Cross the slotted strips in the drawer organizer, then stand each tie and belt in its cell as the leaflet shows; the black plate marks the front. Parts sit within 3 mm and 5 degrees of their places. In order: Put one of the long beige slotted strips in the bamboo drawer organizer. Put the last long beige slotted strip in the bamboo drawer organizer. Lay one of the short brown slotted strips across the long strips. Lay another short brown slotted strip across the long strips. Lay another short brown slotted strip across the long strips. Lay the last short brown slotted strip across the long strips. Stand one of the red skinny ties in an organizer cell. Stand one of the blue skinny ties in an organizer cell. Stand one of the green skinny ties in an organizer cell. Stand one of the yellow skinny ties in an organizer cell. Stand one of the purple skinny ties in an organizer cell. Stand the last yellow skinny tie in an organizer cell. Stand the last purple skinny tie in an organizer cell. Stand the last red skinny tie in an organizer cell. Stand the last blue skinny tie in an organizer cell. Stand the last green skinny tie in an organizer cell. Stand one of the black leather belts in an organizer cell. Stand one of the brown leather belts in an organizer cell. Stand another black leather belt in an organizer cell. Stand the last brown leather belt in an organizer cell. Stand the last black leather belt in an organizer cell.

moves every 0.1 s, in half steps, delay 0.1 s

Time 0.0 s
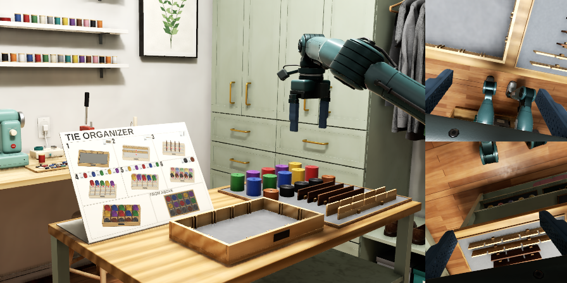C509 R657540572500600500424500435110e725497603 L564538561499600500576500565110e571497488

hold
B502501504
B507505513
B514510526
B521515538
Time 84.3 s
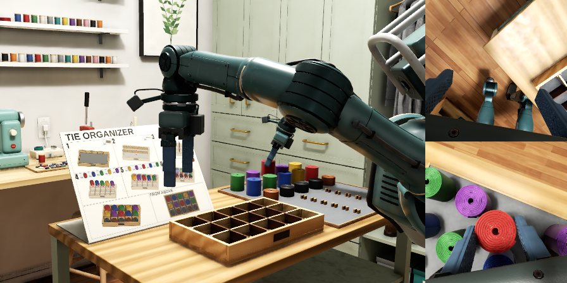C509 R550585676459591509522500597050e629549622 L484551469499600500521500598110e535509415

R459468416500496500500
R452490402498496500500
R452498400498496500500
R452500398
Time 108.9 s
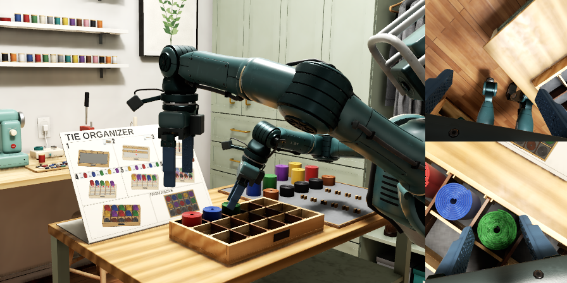C509 R513592563458591502505500600060e589560613 L484551469499600500521500598110e535509415

R533466573502516504500e563474530
R543484590502520504500
R546494598502520504500
R546500600502520504500
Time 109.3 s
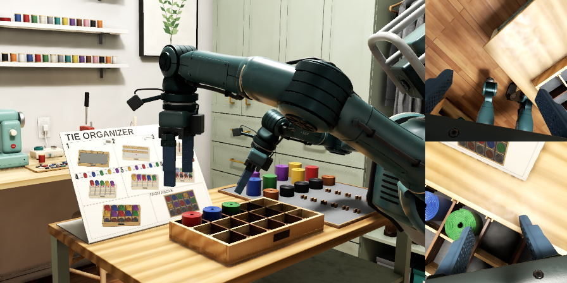C509 R520586580456589508517499599060e601555618 L484551469499600500521500598110e535509415

R548498600502522504508
R548498598504522504500
R546498598504522504500
R546498598504522504500
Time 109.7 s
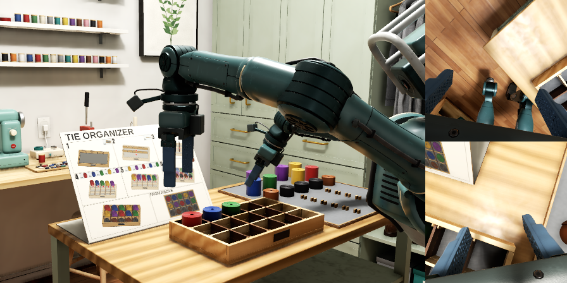C509 R530586601455588518532498595068e621552622 L484551469499600500521500598110e535509415

R548498600502522504500
R548498600502522504500
R548498600504522504500
R548500598504522504500e553486489
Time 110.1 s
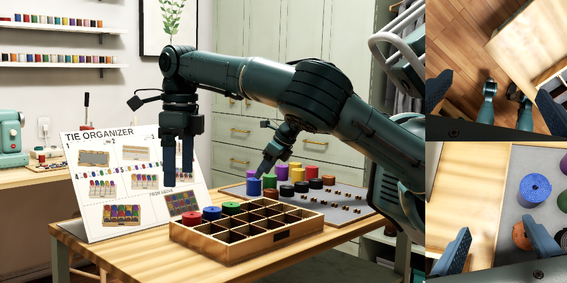C509 R540585623456586527548497588068e637547621 L484551469499600500521500598110e535509415

R548500598502522504500e547490487
R548498598502522504500e539490488
R548496598504522504500e533488489
R548498598505522506500e529490489
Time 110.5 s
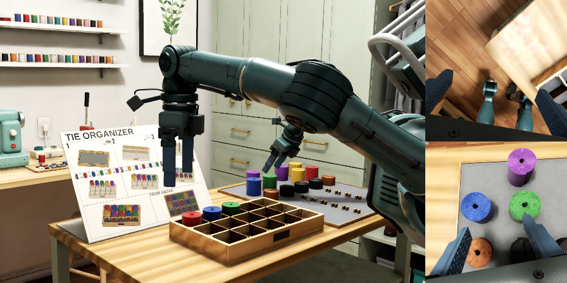C509 R550585645459584536562497579068e647544618 L484551469499600500521500598110e535509415

R548498598505522506500e521494492
R548498598504522504500
R548498598502522504500
R550498598502522504500
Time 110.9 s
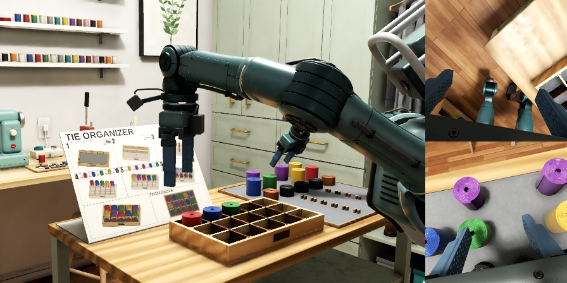C509 R559585664462582543572497569068e652542616 L484551469499600500521500598110e535509415

R550498598504522504500
R548498596504522504500
R548498596504522504500
R548496598504522504500
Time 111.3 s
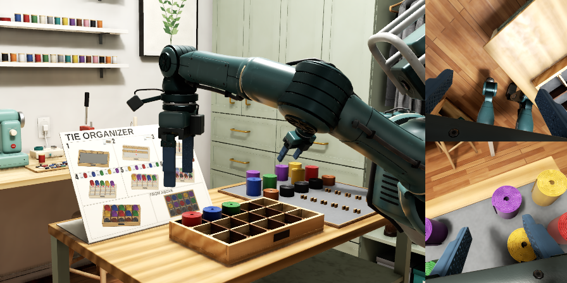C509 R571584688468579552584498554068e651542617 L484551469499600500521500598110e535509415

R548498596504520504500
R548498594502520504500
R538506577502516504500
R521520548502510502500
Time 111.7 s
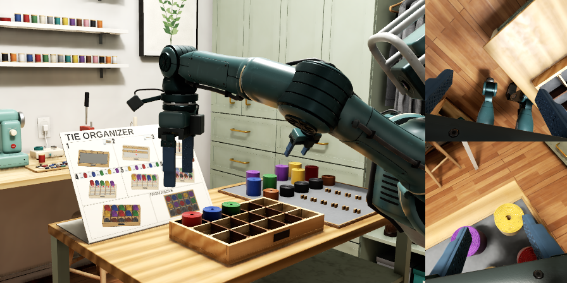C509 R581584709474578557591500541068e645544619 L484551469499600500521500598110e535509415

R510524523
R503520508502502500500
R500512500
hold
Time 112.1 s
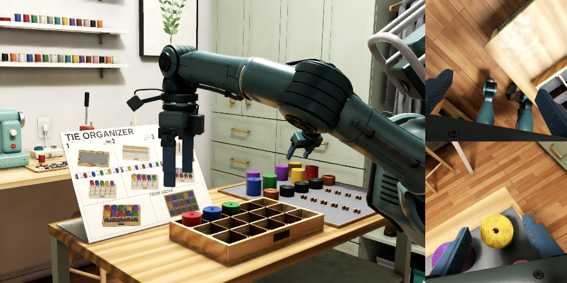C509 R583589713476577559593500538068e641546620 L484551469499600500521500598110e535509415

hold
hold
R496512500
R494522503500500502500
R494528503
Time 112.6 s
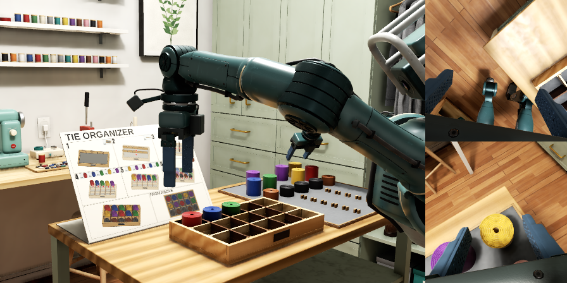C509 R583590713476577559593500538068e641546620 L484551469499600500521500598110e535509415

R496526502
R496524500
R498520500
R500512500
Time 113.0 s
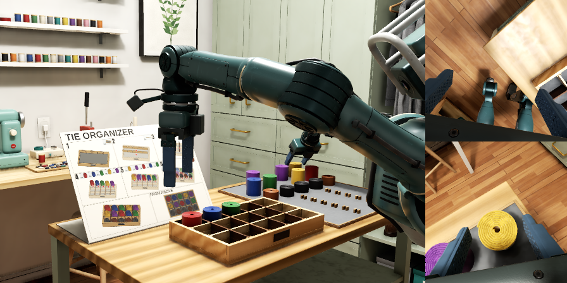C509 R582595714475577559593501538068e640547620 L484551469499600500521500598110e535509415

hold
hold
R500500500500500500478
hold
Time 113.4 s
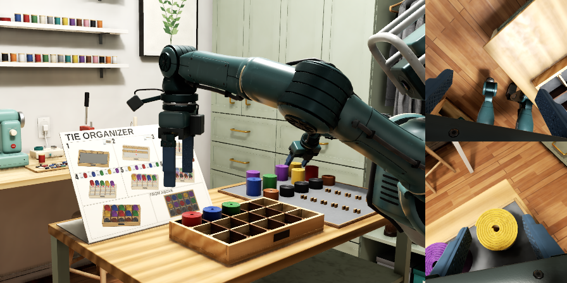C509 R582597714475577559593501538068e640547620 L484551469499600500521500598110e535509415

hold
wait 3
R500500500500500500495
hold
hold
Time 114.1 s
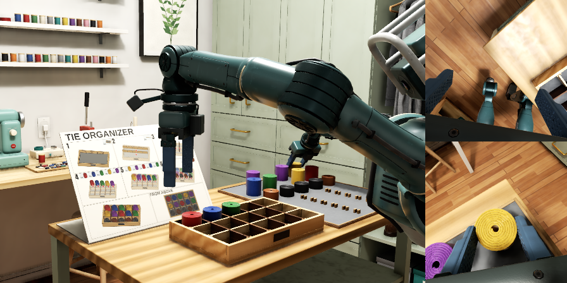C509 R582597714475577559593501538051e640547620 L484551469499600500521500598110e535509415

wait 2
R500478500
R500452498
R497426488500498500500
R489414475500494500500
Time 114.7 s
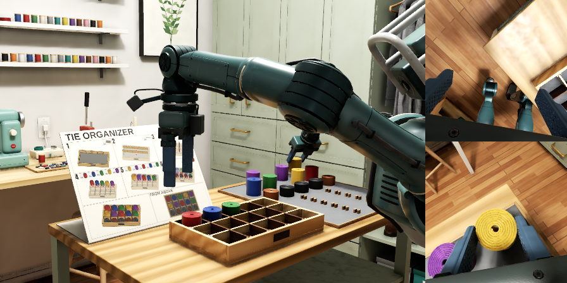C509 R582590713475577559593501538051e640546620 L484551469499600500521500598110e535509415

R475434446500486500500e531490493
R462466417500478500500e549492485
R456488402500474500500
R456498398500474500500
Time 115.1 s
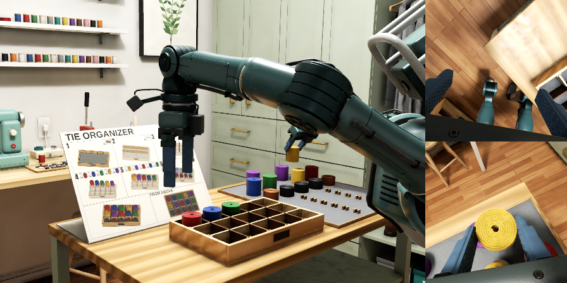C509 R576578700468576556587500549051e647544618 L484551469499600500521500598110e535509415

R453502396498472500500
R453504396498470500500
R453504396498472500500
R453504394500472500500
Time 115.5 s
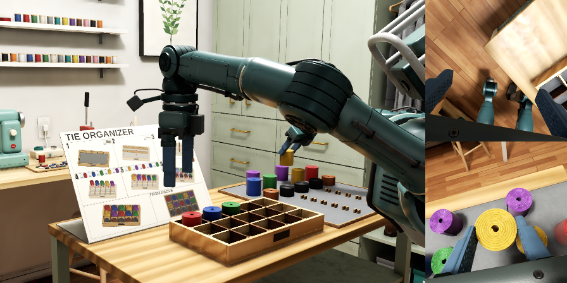C509 R567578677457576549575500566051e656541615 L484551469499600500521500598110e535509415

R453502394500470500500e510500495
R453502394498470500500e506504497
R455502396498470500500e500504500
R455500396498472500500e496502502
